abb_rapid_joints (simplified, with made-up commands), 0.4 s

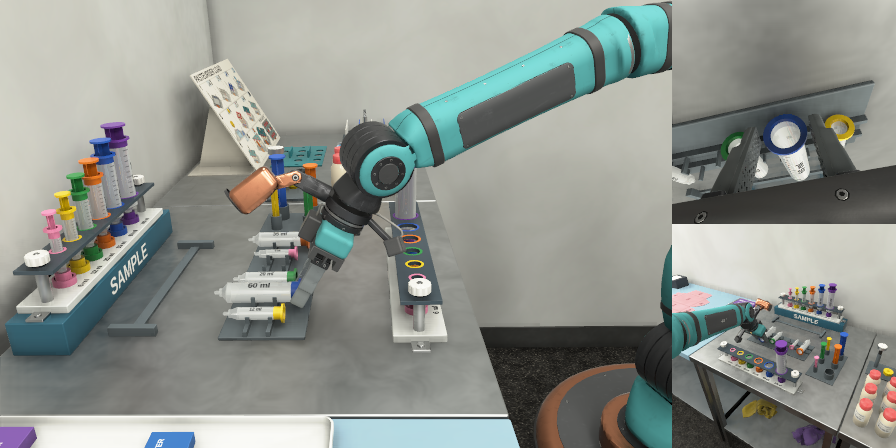R joints 6 1 109 -12 41 23, 750 -105 33, 47 -19 -86, 38 93 0, 47. Camera 941 641 430, -29 -88 -36, -94 33 -4
MoveAbsJ [6.2,0.9,109.1,-11.7,41.2,22.8], v10, fine, tool0;
g_MoveTo 47.2;

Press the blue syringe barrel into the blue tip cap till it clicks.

MoveAbsJ [6.1,1.0,109.1,-11.8,41.2,22.9], v10, fine, tool0;
g_MoveTo 7.2;
